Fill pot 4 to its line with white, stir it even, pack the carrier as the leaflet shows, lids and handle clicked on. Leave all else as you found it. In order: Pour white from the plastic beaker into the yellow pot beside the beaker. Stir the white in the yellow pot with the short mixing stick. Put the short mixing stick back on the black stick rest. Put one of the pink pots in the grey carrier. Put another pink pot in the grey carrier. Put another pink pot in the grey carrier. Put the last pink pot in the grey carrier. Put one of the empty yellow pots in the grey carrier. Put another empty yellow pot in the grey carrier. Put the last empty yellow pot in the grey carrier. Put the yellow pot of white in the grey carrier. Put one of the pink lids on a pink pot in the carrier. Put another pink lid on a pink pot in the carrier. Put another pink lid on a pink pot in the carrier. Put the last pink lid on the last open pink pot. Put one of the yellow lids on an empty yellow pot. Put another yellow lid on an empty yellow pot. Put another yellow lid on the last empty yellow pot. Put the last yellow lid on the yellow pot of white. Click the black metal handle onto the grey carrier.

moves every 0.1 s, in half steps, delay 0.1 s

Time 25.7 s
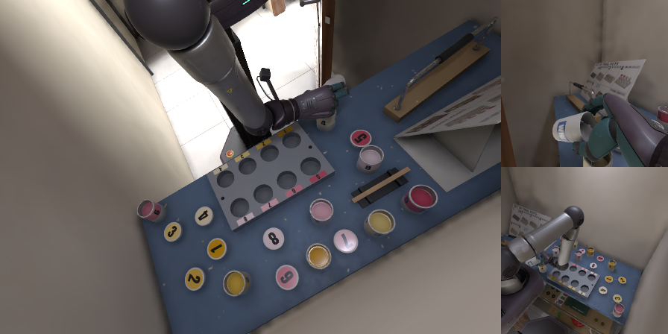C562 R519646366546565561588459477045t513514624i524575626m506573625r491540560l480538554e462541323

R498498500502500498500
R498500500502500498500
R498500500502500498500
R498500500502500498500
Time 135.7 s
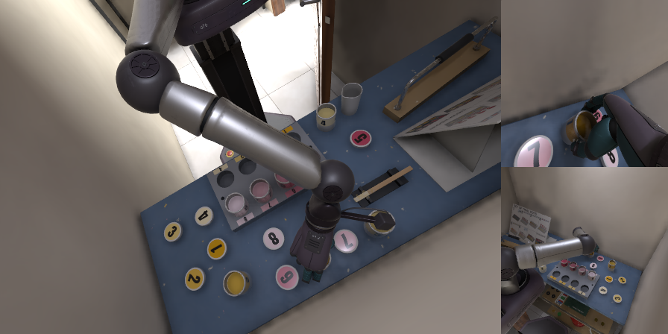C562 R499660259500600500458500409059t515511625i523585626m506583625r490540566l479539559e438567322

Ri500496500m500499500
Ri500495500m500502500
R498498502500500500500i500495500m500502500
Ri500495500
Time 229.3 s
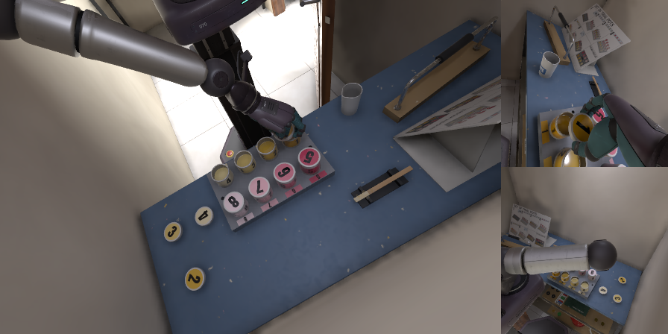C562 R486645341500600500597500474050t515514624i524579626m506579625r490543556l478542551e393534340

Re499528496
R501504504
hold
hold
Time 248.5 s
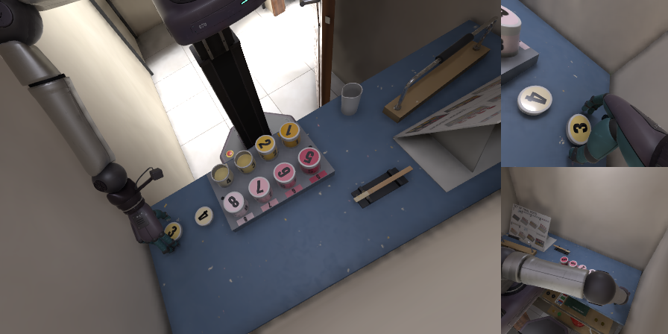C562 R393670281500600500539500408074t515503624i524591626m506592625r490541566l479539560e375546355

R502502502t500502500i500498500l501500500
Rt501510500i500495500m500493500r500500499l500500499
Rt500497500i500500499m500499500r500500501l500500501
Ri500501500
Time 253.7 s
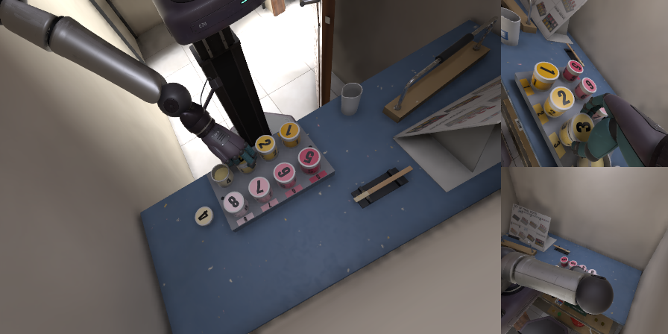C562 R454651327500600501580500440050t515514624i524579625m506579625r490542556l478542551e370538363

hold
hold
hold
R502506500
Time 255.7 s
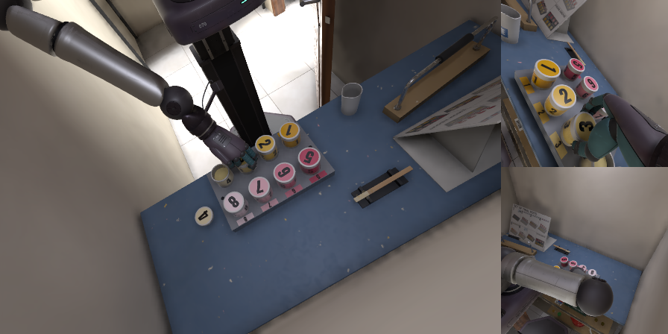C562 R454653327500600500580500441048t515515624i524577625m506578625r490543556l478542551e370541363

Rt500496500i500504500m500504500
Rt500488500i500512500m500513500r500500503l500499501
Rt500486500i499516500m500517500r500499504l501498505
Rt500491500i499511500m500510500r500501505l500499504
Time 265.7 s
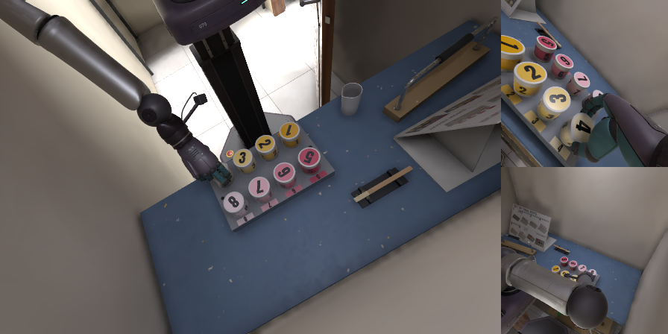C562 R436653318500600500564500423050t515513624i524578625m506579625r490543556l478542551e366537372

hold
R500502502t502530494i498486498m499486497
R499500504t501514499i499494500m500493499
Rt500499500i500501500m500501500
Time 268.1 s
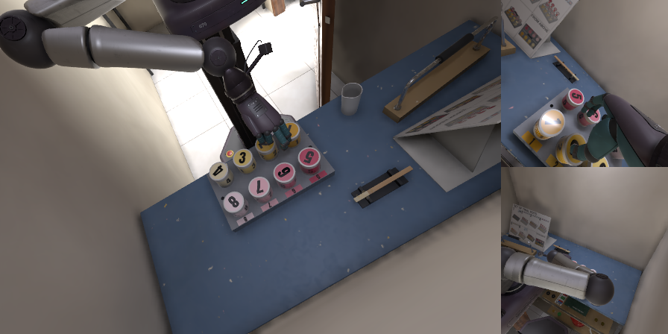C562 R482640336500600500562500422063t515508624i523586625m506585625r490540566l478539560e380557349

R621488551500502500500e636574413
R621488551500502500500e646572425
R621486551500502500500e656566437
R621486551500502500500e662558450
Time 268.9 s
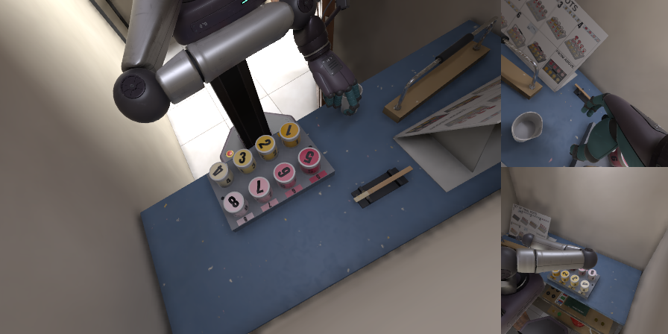C562 R524636352500600501560501420063t515508624i523586625m506585625r490540566l478539560e430579326

R619486550e651518509
R619486550500502498500e645512520
R619486548500502498500e637506527
R619486548e632500534
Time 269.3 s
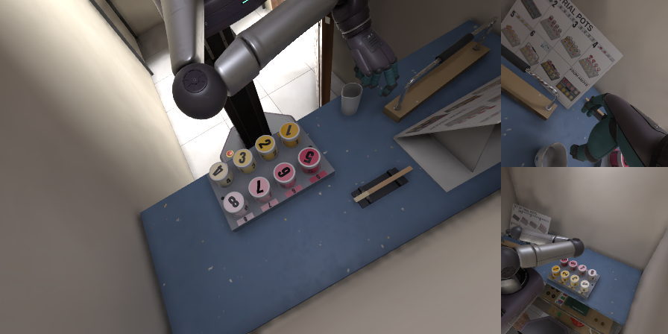C562 R545634360499600500559500419063t515508624i523586625m506585625r490540566l478539560e456582327

R619486548500502500500e629496542
R619484548e623492549
R619484548500502498500e618488554
R617484548498502498500e611484559
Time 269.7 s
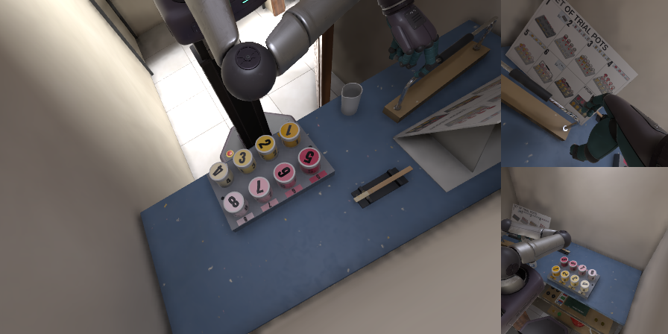C562 R566632368499600501558501418063t515508624i523586625m506585625r490540566l478539560e479582334

R617486548e608482566
R617486550500502498500e604480574
R602498543500502498500e585486568
R574518532e559498555
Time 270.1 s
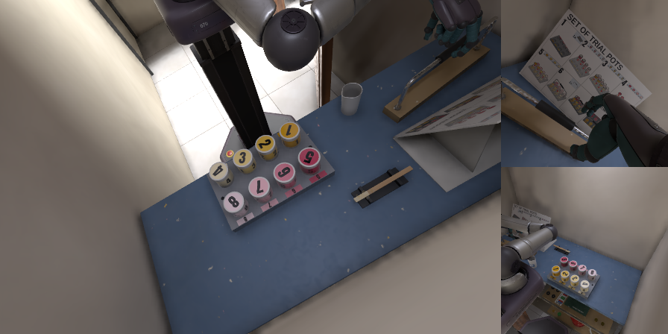C562 R587630376499600500557501418063t515508624i523586625m506585625r490540566l478539560e498579345

R541528518
hold
hold
hold
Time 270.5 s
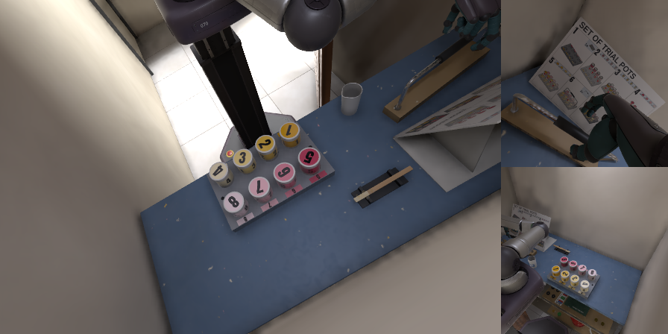C562 R597633381499600500556501417063t515508624i523586625m506585625r490540566l478539560e506579352

hold
hold
hold
R494498499
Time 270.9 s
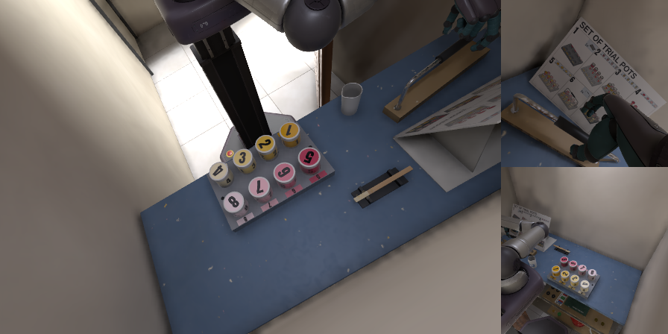C562 R597633381500600500556501417063t515508624i523586625m506585625r490540566l478539560e506579352

hold
hold
hold
hold
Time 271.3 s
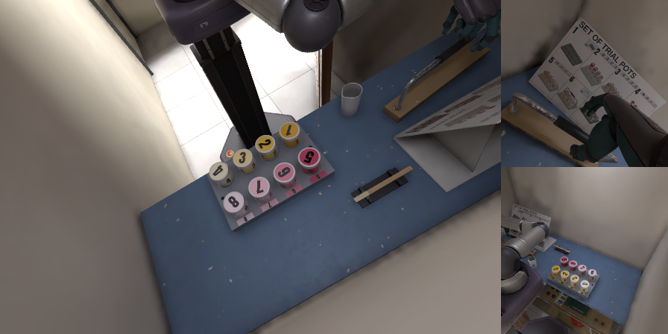C562 R597633380500600500556501417063t515508624i523586625m506585625r490540566l478539560e506579352

R495514503500502500500t500512500i500488500m500488500
R495530505
R495542505498502498500t500501500i500497500m500497500
R497540504t500508499i500497499m500497499r500500499l501500499
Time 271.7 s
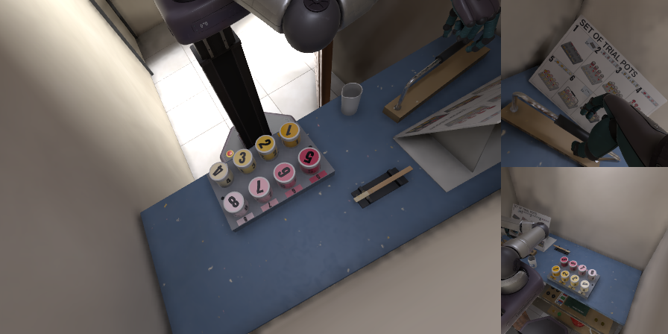C562 R597635381500600501555501417045t515516625i524577626m506576625r490540566l478539560e506580352

R496528501t500503500i500497500m500498500l501500500
R496514501500500500500i500496500
Rt500507499i500496500m500496499l500500499
Rt499500500i500499500m500499500l499500500
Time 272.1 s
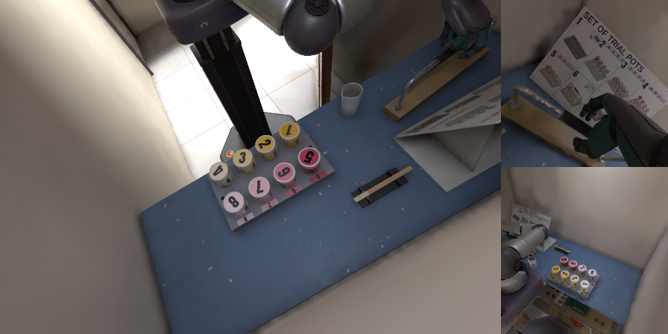C562 R597641381500600500555500417039t515520624i524573625m506574625r490540566l479539560e505582353

Rt500499500i500501500l500500501
Rr500500501l500500501
Rt500504500i500495500m500496500l501500500
R500496500i500495500m500495500
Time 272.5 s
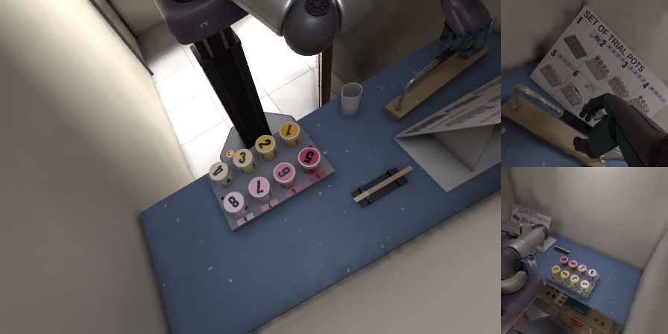C562 R597641381500600500555500417037t515521624i524573625m506573625r490540566l478539560e505582353

R500496500500498500500i500495500m500495500
Rt500504500i500495500m500495500
Ri500495500m500495500
Rt500504500i500495500m500495500
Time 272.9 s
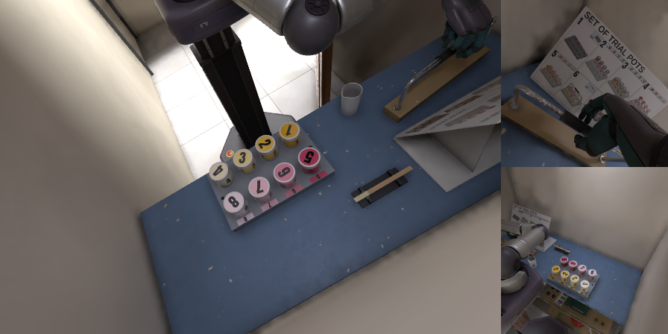C562 R597641381500600500556500417026t515526624i524567625m506567625r490540566l479539560e505582353

Rt500504500i500495500m500495500
Rt500499500i500495500m500495500
Rt500505499i500498499m500498499
Rt502516495i499494497m500495497r500500497l500500498
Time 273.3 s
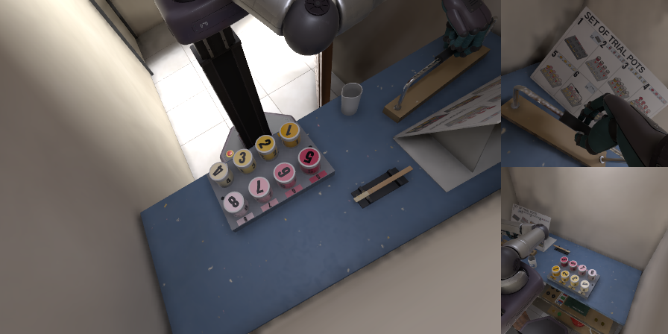C562 R597641381500600500556500417019t515527625i524562626m506562626r490540566l479539560e505582353

Rt503527491i498491496m499491495l500500497
Rt503527490i498488496m499489495r500500497l501500497
Ri498487496m499488495r500500497l501501497
Rr500500497
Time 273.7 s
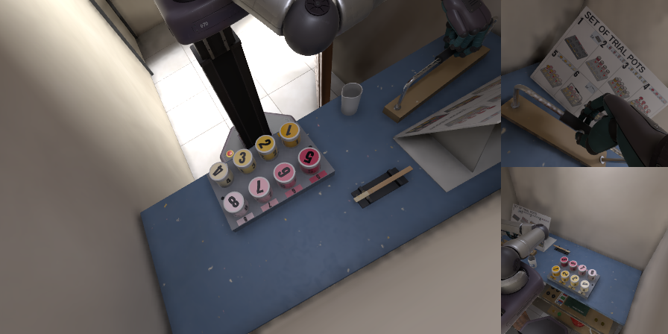C562 R597641381500600500556500417016t515531624i523562625m506562625r490540563l479539557e505582353

Rl501499498
hold
hold
hold
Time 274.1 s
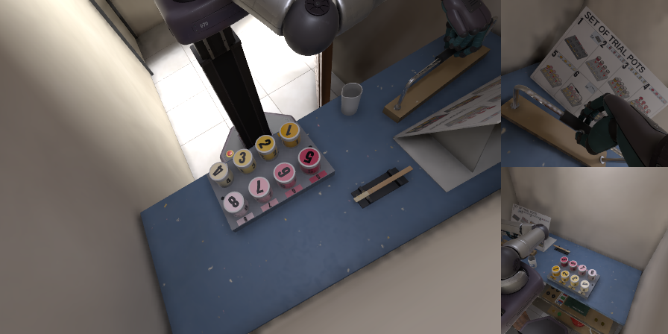C562 R597641381500600500556500417016t515531624i524562625m506562625r490540561l480539555e505582353

hold
hold
hold
hold
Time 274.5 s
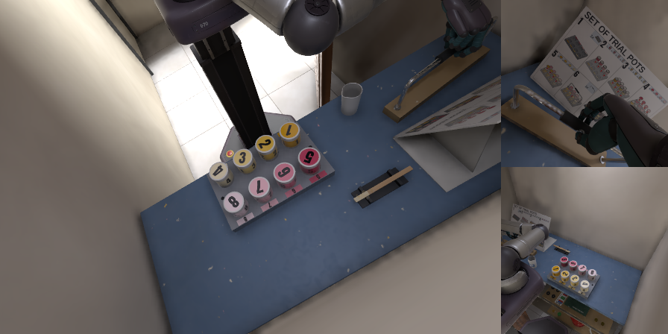C562 R597641381500600500556500417016t515531624i524562625m506562625r490540560l480539554e505582353

hold
hold
R496478501e502498500
R496458501e504490499
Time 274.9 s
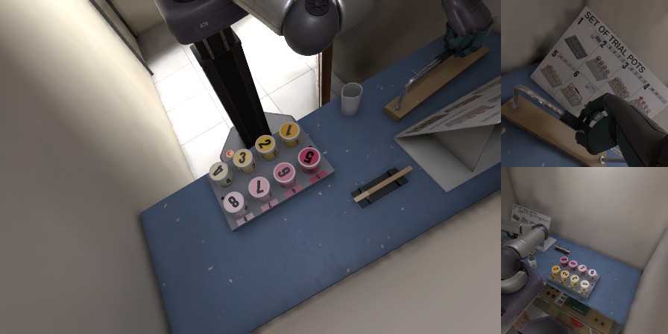C562 R597641381500600500556500417016t515531624i524562625m506562625r490540560l480539554e505582353

R498436502e505478495
R494424499e506468491
R477412492e496464479
R455406480500502500500e478466463
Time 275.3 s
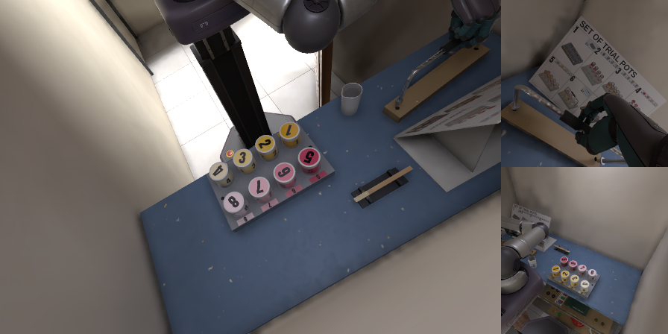C562 R597633381500600500556500417016t515531624i524562625m506562625r490540560l480539554e506579352

R423426466e451476444
R399452453500504500500e427494434
R382474446e409506431
R376482443500504502500e400510435
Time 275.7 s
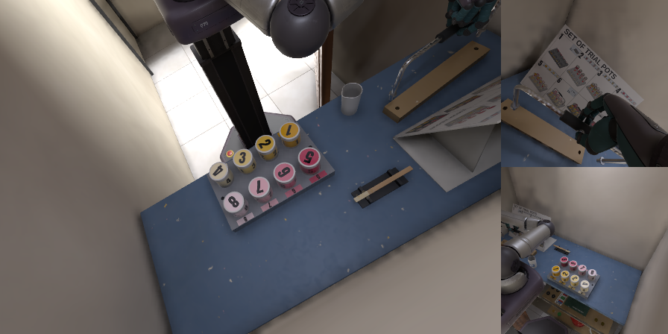C562 R586620376501600500555500417016t515531624i524562625m506562625r490540560l480539554e498575343

R376486443e395508440
R376486445500504502500e388504443
R374488444e381506450
R374486444500504500500e376504457
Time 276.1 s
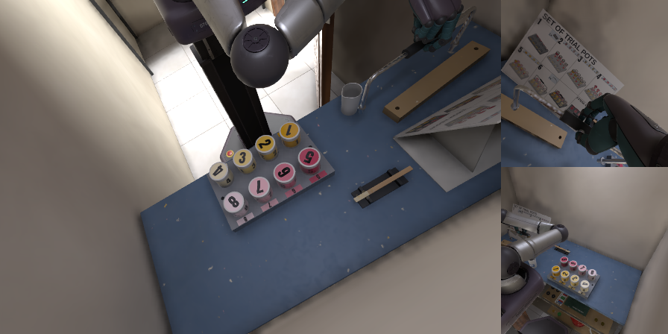C562 R566617366501600500553499415016t515531624i524562625m506562625r490540560l480539554e480576332

R374486442e370504466
R376486443502504502500e365498471
R376488443502504502500e357496480
R376486443500504502500e353496491
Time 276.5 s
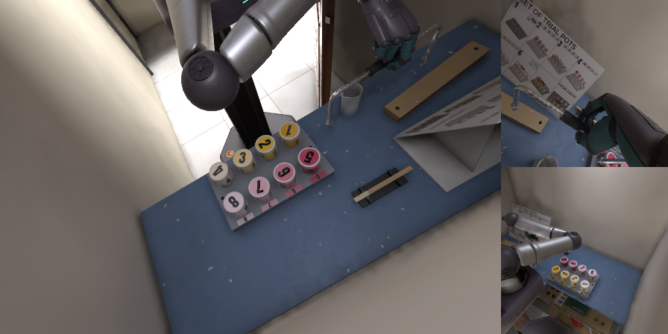C562 R545615356501600500552499414016t515531624i524562625m506562625r490540560l480539554e458577325

R376486445500504500500e347498505
R376486445e342496518
R378486445500504500500e340492530
R378486443e338486544
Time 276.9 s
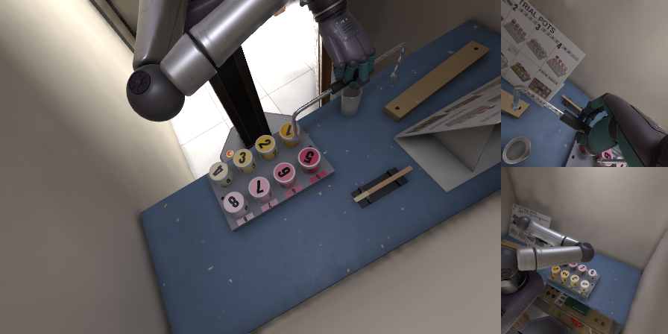C562 R524613346501600500550500413016t515531624i524562625m506562625r490540560l480539554e431576325

R378486445500504502500e337486558
R378486445e342486575
R378484445500504502500e343486589
R378486443500504500500e353486605
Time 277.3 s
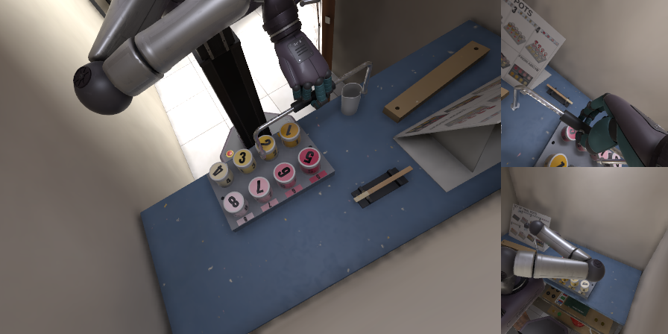C562 R503611336500600500548500412016t515531624i524562625m506562625r490540560l480539554e403574334

R380490446500504500500e365490616
R384500446500504500500e382494621
R395522452e407506617
R410546459e429516609
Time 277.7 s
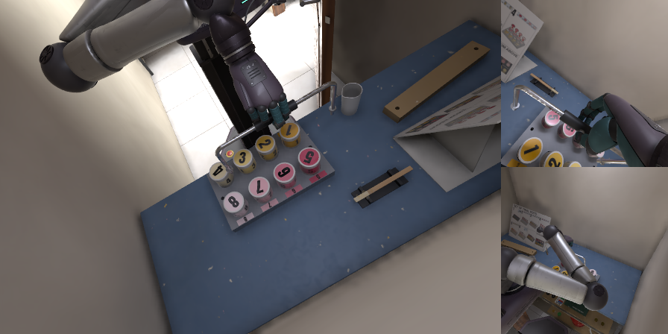C562 R482609326500600500546500411016t515531624i524562625m506562625r490540560l480539554e379572353

R434570472500502500500e456530587
R457584482e476538567
R477584492e490540545
R492572499e499536528
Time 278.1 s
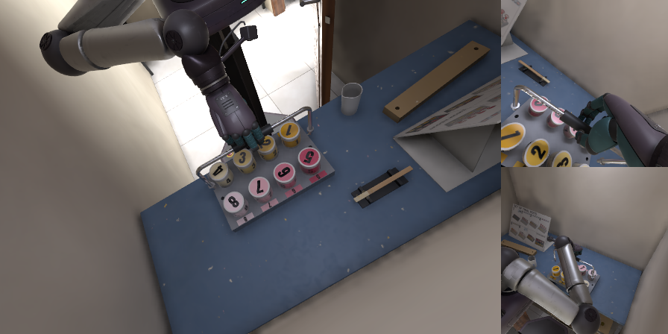C562 R469620320500600500545500411016t515531624i524562625m506562625r490540560l480539554e370576370

R498546500
R502520502
hold
hold
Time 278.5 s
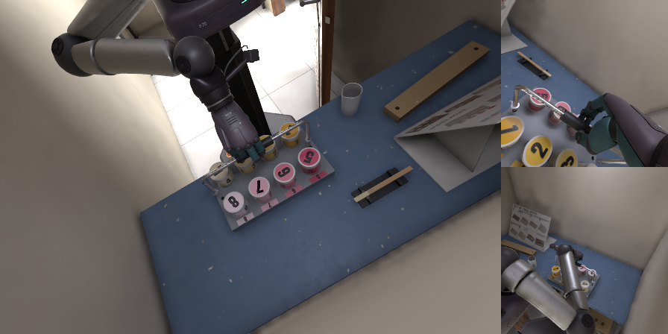C562 R468629319500600500545500411016t515531624i524562625m506562625r490540560l480539554e370581373

hold
hold
hold
R502500500
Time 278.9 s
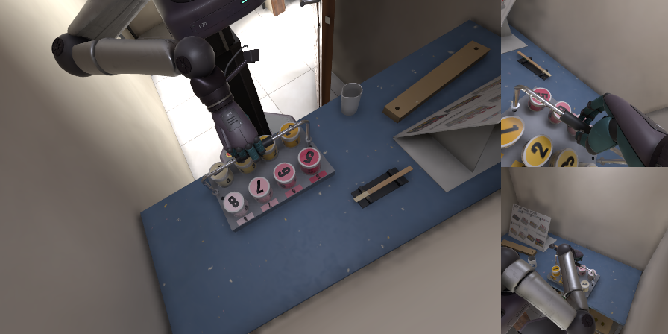C562 R468629319500600500545500411016t515531624i524562625m506562625r490540560l480539554e370581373

hold
hold
R502498502
hold
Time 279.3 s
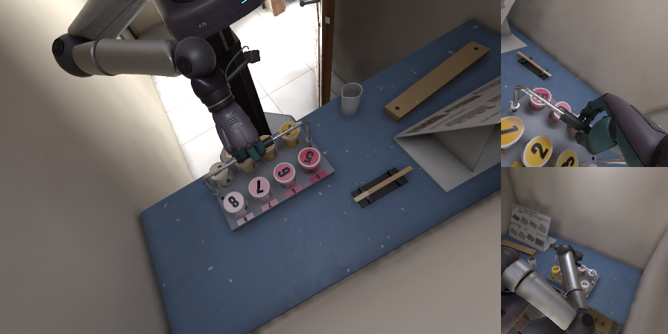C562 R468630319500600500545500411016t515531624i524562625m506562625r490540560l480539554e370581373

hold
R500510502498500498500
R502520500496498497500
hold
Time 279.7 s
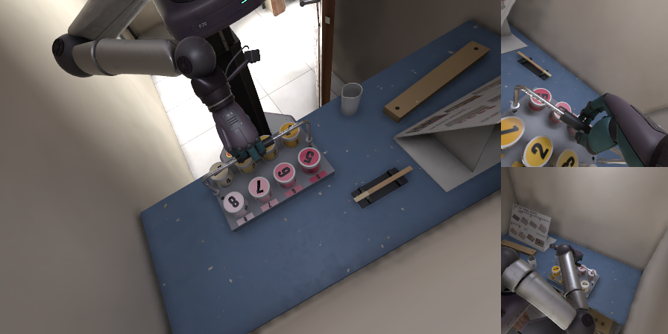C562 R468630319500600500545500411016t515531624i524562625m506562625r490540560l480539554e370581373

R502510502
R500502502
hold
hold
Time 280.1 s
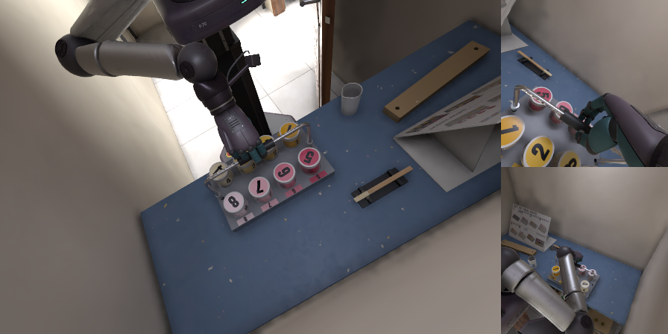C562 R468632319501600499546498411016t515531624i524562625m506562625r490540560l480539554e370583375

hold
R502502502500500498500e501510508
R502508502
R502512502
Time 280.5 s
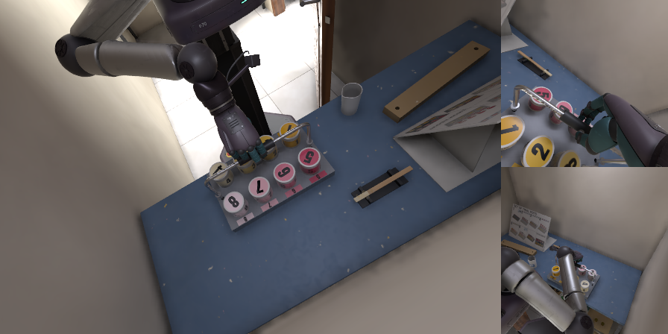C562 R468633319501600499546498411016t515531624i524562625m506562625r490540560l480539554e369583375

R500514500
R500512500
R500512500
R500512502
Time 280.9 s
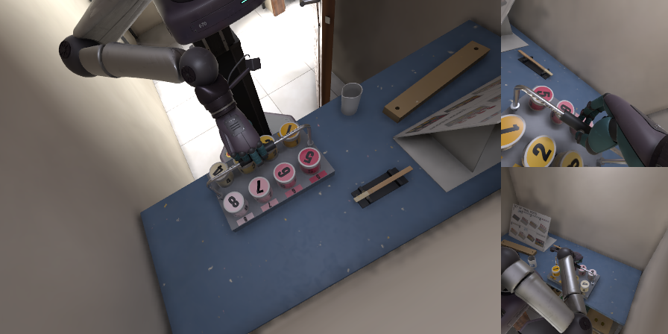C562 R468635319502600499546498411016t515531624i524562625m506562625r490540560l480539554e370584376

R500514502
R500514502
R500512502e501512508
R502508502
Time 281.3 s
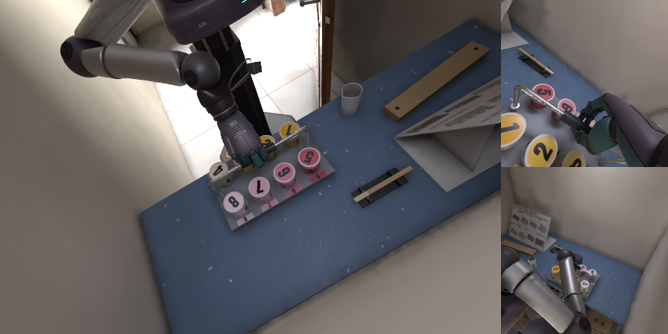C562 R468638319502600499546498411016t515531624i524562625m506562625r490540560l480539554e370585376

hold
hold
hold
Rt501509498i500497499m500497499r500501505l499501505
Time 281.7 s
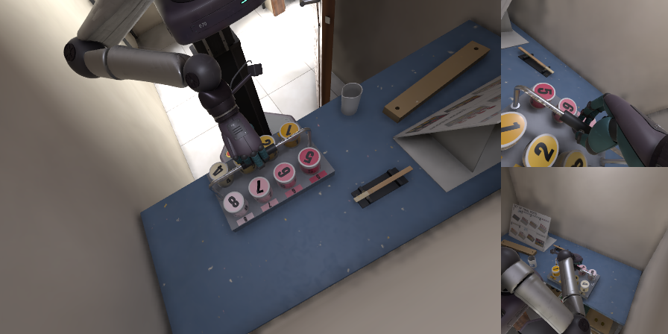C562 R468639319502600499546498411016t515531624i524562625m506562625r490540560l480539554e370587377

R500500500t502524492i498488496m500489495r500501503l499501503
R498504500498498502500t505539482i497480492m499481491r499501500l500501500
R498506500t506544477i496477490m499478488r500500497
R500506502i496476490r500500497l501501498
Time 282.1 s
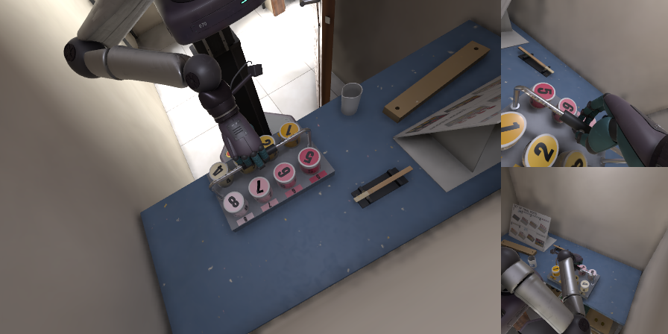C562 R468639319502600499546498411016t515532624i524562625m506562625r490541563l479539557e370587377

R500508500500500500500r500500497l501501498
R498512500l500500498
R498516500i497477490r500501497l500500498
R498520500
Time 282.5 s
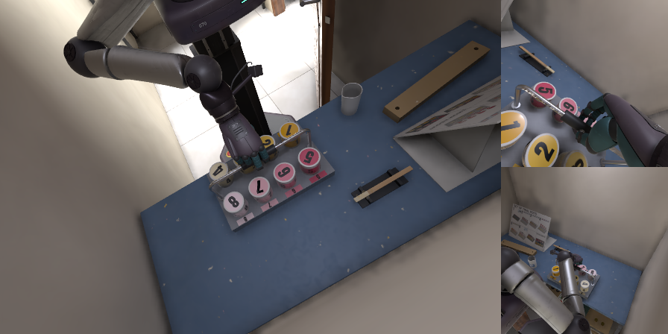C562 R468640319502600498547497412015t514532624i523561625m502561625r490541560l479540554e370587377

R500526500r500501498l500501498
R500528500e500502498
R500524500e501498496
Rt504524486i496484492m501494498r499501498l500501499
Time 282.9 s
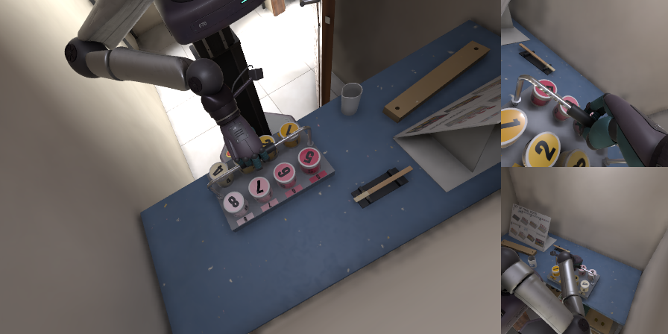C562 R468643319501600498546498411000t516547619i524553623m504547618r490542557l478541552e370587377

hold
Ri496483492m501494497
Rt504526485i497482492m501493496
Rm501492496
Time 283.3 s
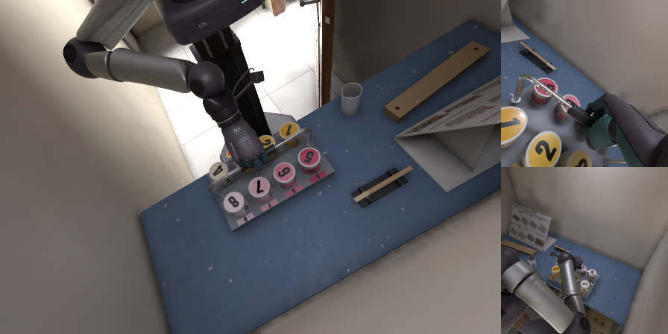C562 R468644319501600498547498412000t515547620i522553623m504546619r489544556l478542551e370586377

R502498502t501514493i497491496m500496498
R502496502t499500500i498500500m500501500r500500501
Rt499498500i499502500m500503500
Rt500497500i500504500m500505500
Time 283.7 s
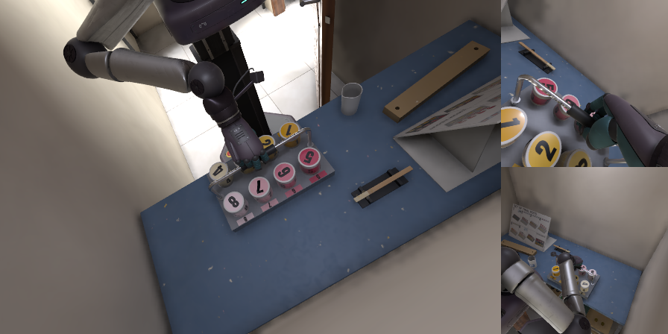C562 R468644319501600498547498411000t516545620i523554623m504545619r489543556l478542551e370586377

Rt499487502i501511500m499515503r500499502l500499501
Rt499474504i500523501m498529505r500498504l501497503
Rt499475504i500522502m499527505r501496504l500499504
Rt500482502i499513501m503518503r500498504l500499503
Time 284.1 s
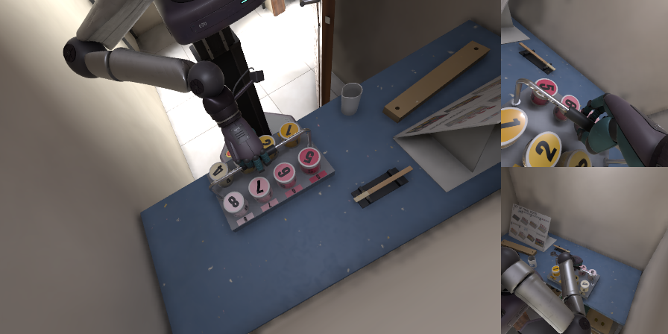C562 R468643319502600498547498412017t515532622i524567624m503562622r490542558l478541552e370586377

Rm503506501r500499503l500500502
Rl501499504
R500494502m501500500r500500502l501499504
R500478502r500500502
